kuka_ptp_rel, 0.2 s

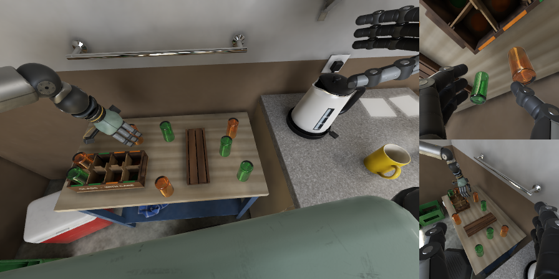R joints 70 135 -49 136 -16 52 -170, 354 -327 544, 57 69 -44, 79 -61 7, 126, tips 0 -75 145, 23 74 147, 0 74 147, -23 74 147. L joints 98 51 -110 102 -58 5 0, 565 225 163, 15 -26 -95, 78 62 -5, 65, tips 0 42 145, 23 -40 146, 0 -40 146, -23 -40 146. Torso joints 750. Base. Camera 123 -14 704, 54 -10 -83, -19 -98 0

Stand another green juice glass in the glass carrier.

R: PTP_REL {A1 0.03, A2 0.05, A3 -0.12, A4 0.05, A5 0.02, A6 -0.02, A7 -0.08}
L: PTP_REL {A1 -1.57, A2 -7.34, A3 1.60, A4 -4.42, A5 -0.25, A6 -0.40, A7 3.18}
L: GRIP(64.5)
